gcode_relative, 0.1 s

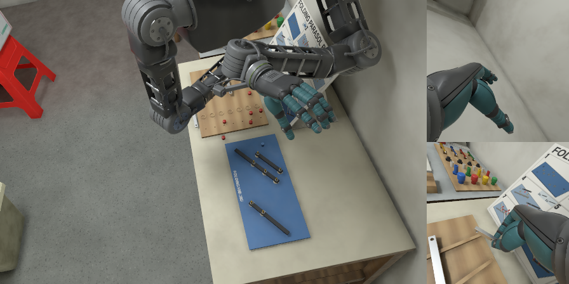R -108 163 63, -15 -3 -99, -22 97 0, 0, tips 15 37 125, 16 57 126, 6 44 71, -10 41 63. L 446 -154 505, 84 0 -55, -55 0 -84, 96, tips 15 12 123, 21 -106 124, 4 -106 125, -13 -107 122. Base. Camera 702 -471 1048, -52 25 -82, 57 82 -11

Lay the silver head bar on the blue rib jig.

T1 G91 G1 X-7.8 Y-11.2 Z1.2 A0.2 B-1.4 C-3.3 S0.0
